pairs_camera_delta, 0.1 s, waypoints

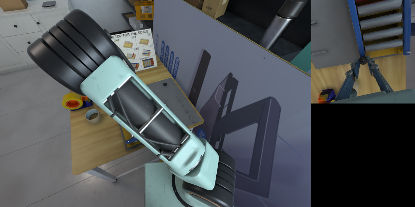R -208 69 757, -1 59 81, 45 72 -52, 27. Camera 733, 0 -60 -80

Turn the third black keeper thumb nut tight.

position x=+7 y=-3 z=+2 rotation rx=+0.4 ry=+25.1 rz=+33.1 grip=-4
